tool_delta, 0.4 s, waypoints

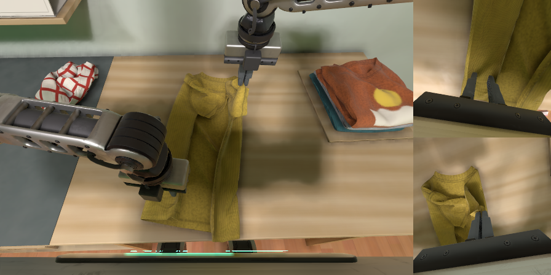R 94 356 396, 0 99 11, 100 1 -5, 3. L -89 434 137, 0 100 1, 99 0 -14, 24. Base. Head 0 58. Camera 1255, 0 85 53, 100 0 0

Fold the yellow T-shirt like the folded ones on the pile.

R500500500500500500501 L488504501 B500500500
